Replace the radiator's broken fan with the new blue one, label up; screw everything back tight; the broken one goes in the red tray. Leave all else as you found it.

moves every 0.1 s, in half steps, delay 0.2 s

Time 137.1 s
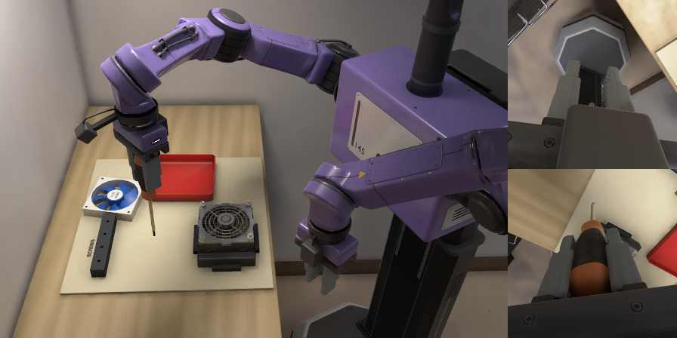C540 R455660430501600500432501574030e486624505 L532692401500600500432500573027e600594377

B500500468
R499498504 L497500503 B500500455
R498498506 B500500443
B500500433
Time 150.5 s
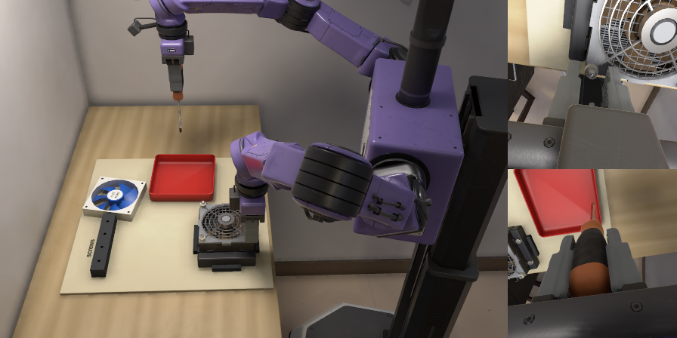C540 R456671532501600499496501600030e528636569 L502715451500600500495500600026e528617384

hold
hold
hold
L500500500500500500483
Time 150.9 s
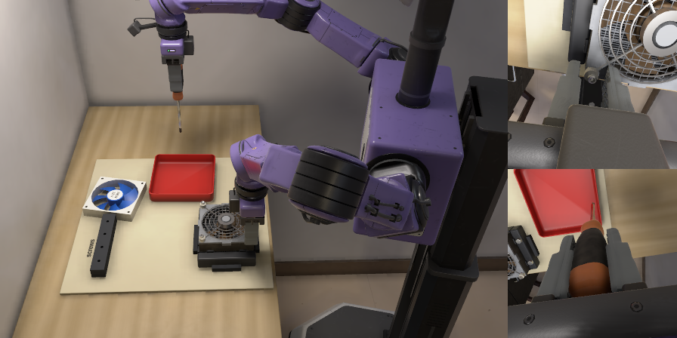C540 R456671532501600499496501600030e528636569 L502716451500600500495500600026e527618384

hold
L500500500
hold
hold
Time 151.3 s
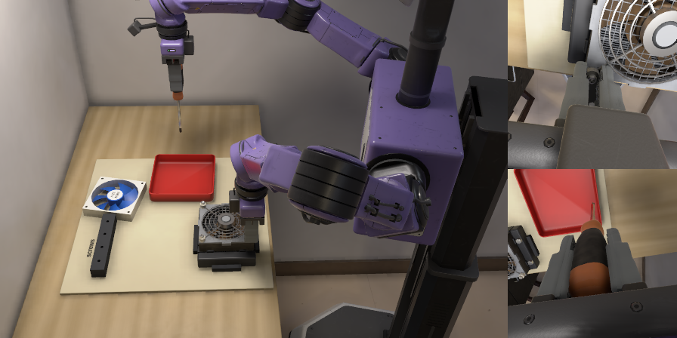C540 R456671532501600499496501600030e528636569 L502716451500600500495500600013e526618384

L500492500
L500486500
L500484500
hold
L503492500
hold
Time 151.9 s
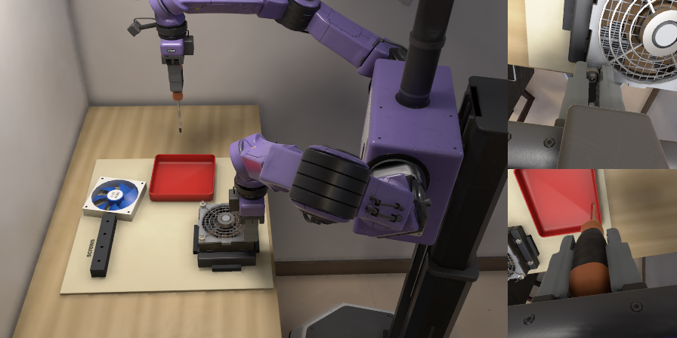C540 R456671532501600499496501600030e528636569 L502715451500600500495500600013e527618383

hold
L503504500
L503510500
hold
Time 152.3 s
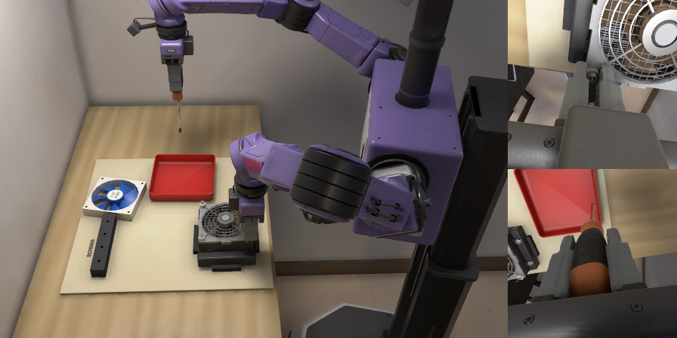C540 R456671532501600499496501600030e528636569 L501715451500600500495500600013e527617383

hold
hold
hold
hold
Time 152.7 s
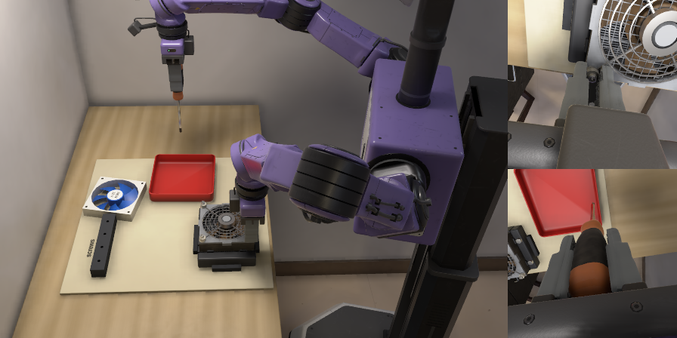C540 R456671532501600499496501600030e528636569 L502716451500600500495500600013e527618384

L501500498500500500511
hold
hold
hold
hold
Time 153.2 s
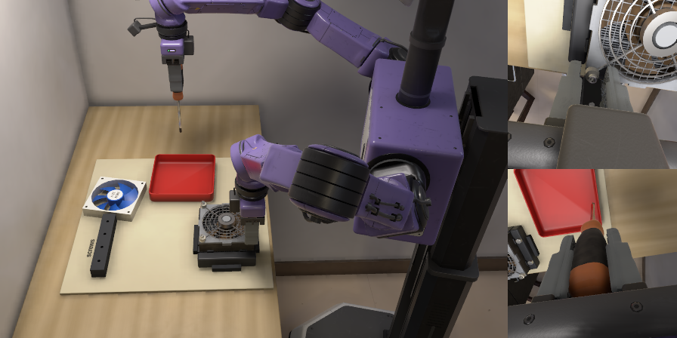C540 R456671532501600499496501600030e528636569 L502716451500600500495500600024e527618384

L502492501
L500486500500508500496
L500486500500544500500e497518482
L500492500500588500500e486538470
L500498500500624500500e479554463
L500500500500642500500
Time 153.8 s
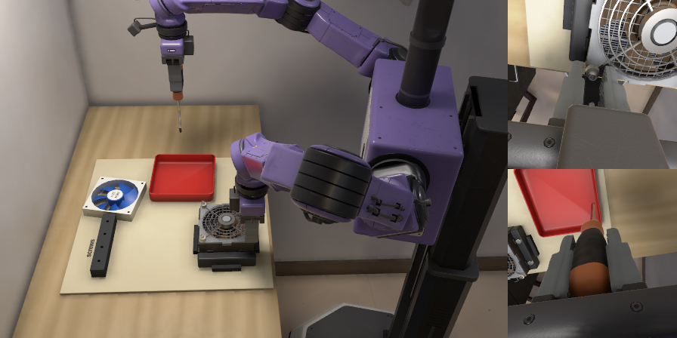C540 R456671532501600499496501600030e528636569 L502715451500600500499500600020e527618383

L500500500500648500500e480556468
L500500500499644502500
L500500500499608502500
hold
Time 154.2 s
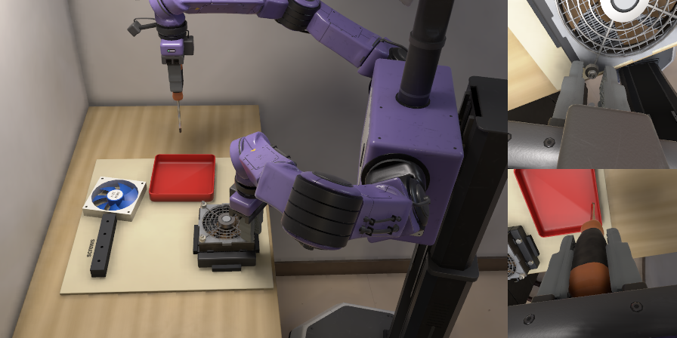C540 R456671532501600499496501600030e528636569 L502715451500600500562500578020e524626378

L500500500500526500500
hold
hold
L500498500500500500488
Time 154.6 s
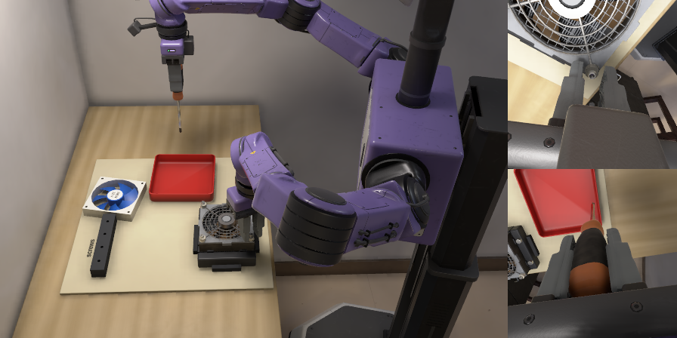C540 R456671532501600499496501600030e528636569 L502715451500600500591501542020e523630376

hold
hold
hold
L500500500500494500500
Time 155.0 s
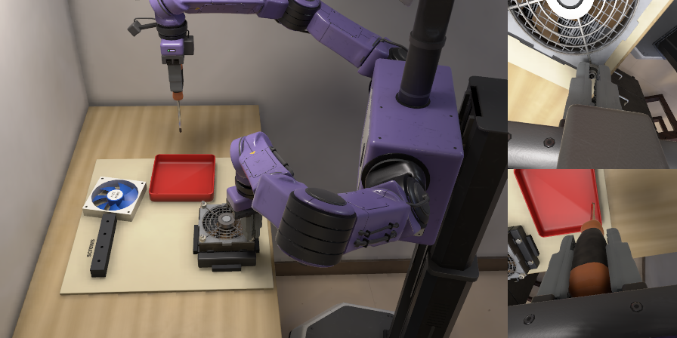C540 R456671532501600499496501600030e528636569 L502715451500600500591500541008e523630375

L500500500500456500497e503490503
L500500500500412500500
L500500500500376500500e514460520
L500500500500356500500
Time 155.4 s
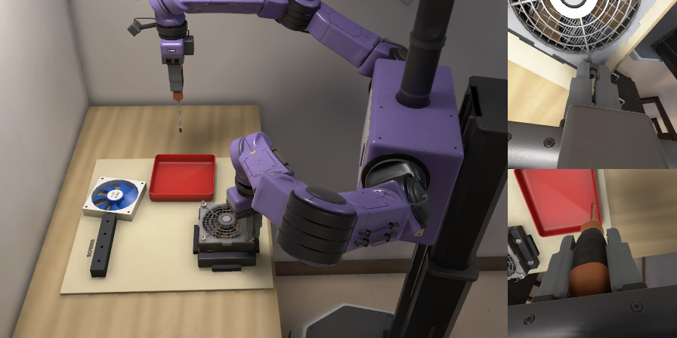C540 R456671532501600499496501600030e528636569 L502715451500600500587500549008e523630376

L500500500500350500500e521446534
L500500500500348500500
L500500500500348500500e525440542
L500500500500348500500
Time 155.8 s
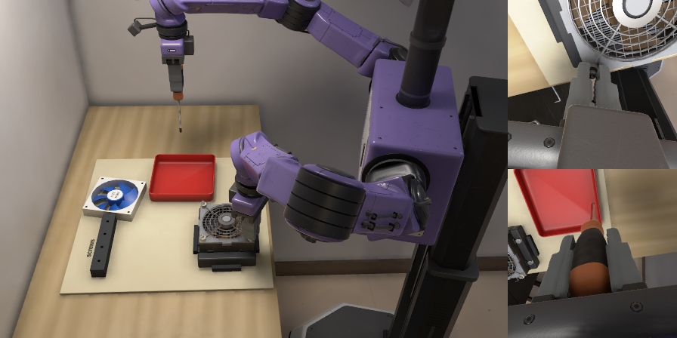C540 R456671532501600499496501600030e528636569 L502715451500600500532500595007e525623380

L500500500500348500500e532438556
L500500500499348502500
L500500497499348502500e538440566
L500500497499356502500
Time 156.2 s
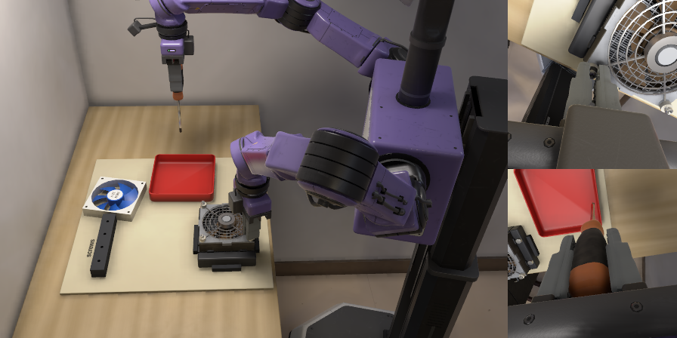C540 R456671532501600499496501600030e528636569 L502715451500600500454500589007e529613387

L498500499500394500500
L498500499500438500513
L500500497500474500500
hold
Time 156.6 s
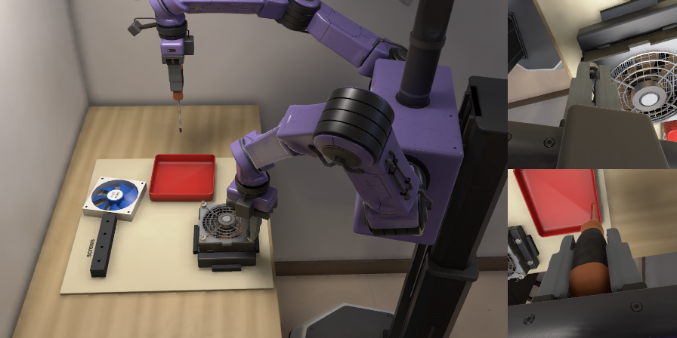C540 R456671532501600499496501600030e528636569 L502715451500600500407500538008e535605397

hold
L502500501500508500506
L502500501500544500500e485518471
L502500501500588500500
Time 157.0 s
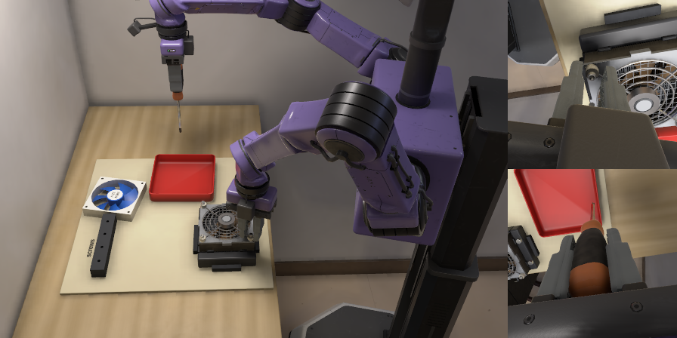C540 R456671532501600499496501600030e528636569 L502715451500600500405500531027e536603399

L500500500500624500500e464552431
L498500499500644500500
L500500500500650500500e463566429
L500500500500644500500
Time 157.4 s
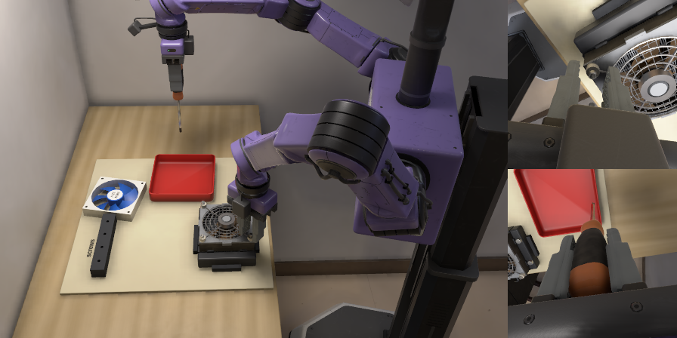C540 R456671532501600499496501600030e528636569 L502715451500600500427500568026e533607394

L500500500500606500500
L500500500500562500500
hold
L500498500500508500500
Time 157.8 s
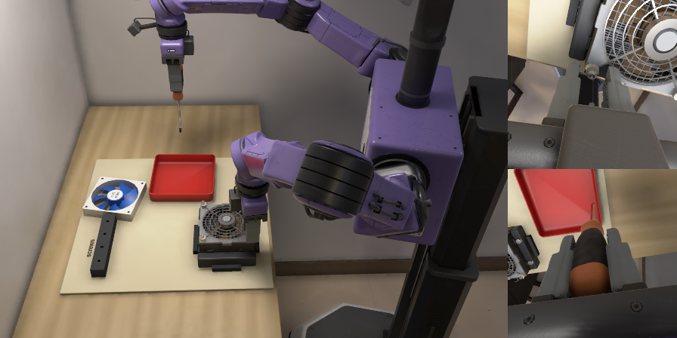C540 R456671532501600499496501600030e528636569 L502715451500600500488500599026e528616384

hold
hold
L500500500
hold
L502508501
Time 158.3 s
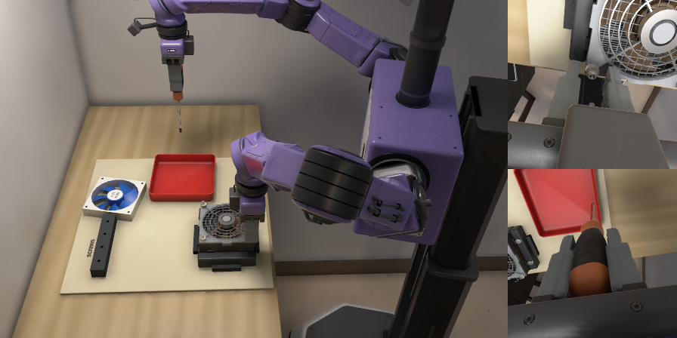C540 R456671532501600499496501600030e528636569 L502714451500600500495500600026e528617383

L502514501
hold
L500510500
hold
hold
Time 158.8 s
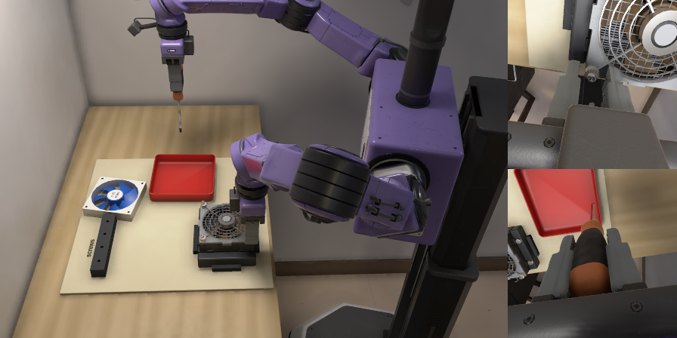C540 R456671532501600499496501600030e528636569 L502716451500600500495500600026e527618384

hold
L500500500500500500483
hold
hold
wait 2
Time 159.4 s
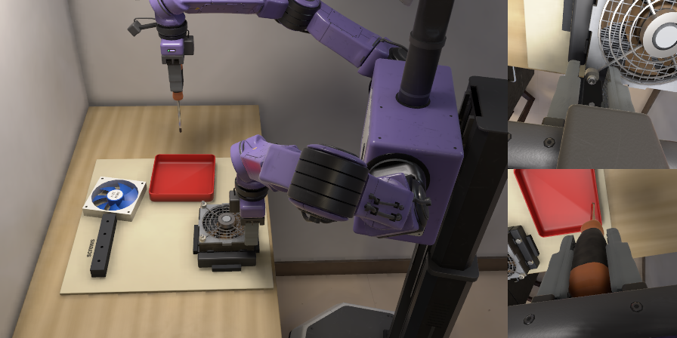C540 R456671532501600499496501600030e528636569 L502717451500600500495500600026e526618384

hold
L500498500e500504494
L500490500500500500496e502504494
L500484500500500500504
hold
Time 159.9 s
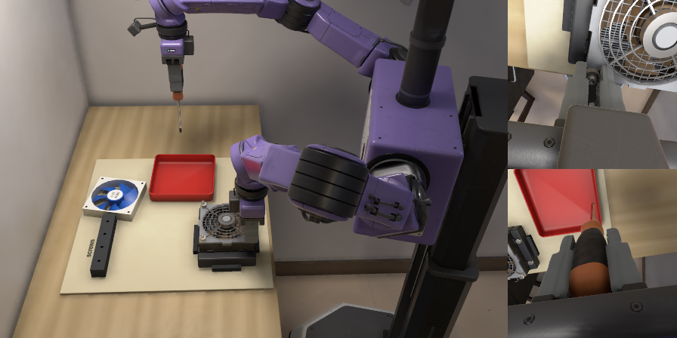C540 R456671532501600499496501600030e528636569 L502717451500600500495500600013e526618384

hold
hold
L500498500
hold
